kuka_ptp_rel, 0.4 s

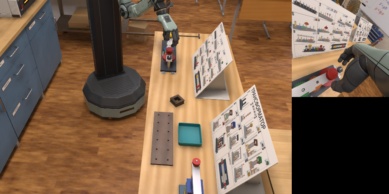R joints -13 23 106 -5 -92 6, 672 141 170, 0 0 -100, 100 9 0, 67, tips 19 13 148, 31 99 150, 9 100 150, -13 48 79. Torso joints 681. Base. Camera 1962 -674 1053, -67 34 -66, 44 90 2

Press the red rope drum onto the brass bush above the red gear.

PTP_REL {A1 0.01, A2 -1.28, A3 12.62, A4 -0.14, A5 -11.34, A6 -0.95}
GRIP(69.3)
